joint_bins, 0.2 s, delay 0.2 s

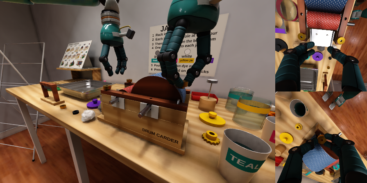R joints 103 26 -67 87 98 -96 -54, 409 67 1048, -3 3 -100, -74 67 4, 14, tips 0 -16 145, 12 16 146, -12 14 146. L joints 89 76 -67 97 -80 93 -135, 475 307 1047, 2 -1 -100, -100 -5 -2, 34, tips 0 26 145, 12 -25 146, -12 -25 146. Torso joints 482. Base. Head 30 17. Camera 190 47 1083, 83 47 -30, 50 -87 0

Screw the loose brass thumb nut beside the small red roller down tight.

127 128 127 129 127 129 128 0 128 128 128 128 128 128 128 128 128 128 128 128 128 128 128 128 68 128 128 128 128 128 128 128 128 128 128 128 128 128 128 128
